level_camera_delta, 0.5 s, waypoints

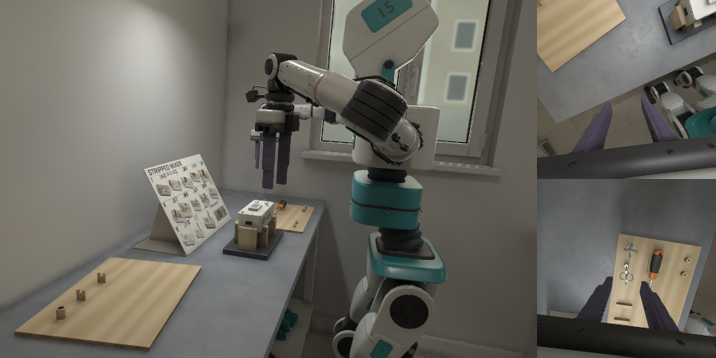R -4 285 1715, 0 100 0, 97 -1 -23, 52. L 26 178 872, 0 100 1, 51 -1 86, 55. Base. Camera 486, 1 20 98, 100 -6 0

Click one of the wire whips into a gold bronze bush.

R500650501501502500500 L500500500 B500500500
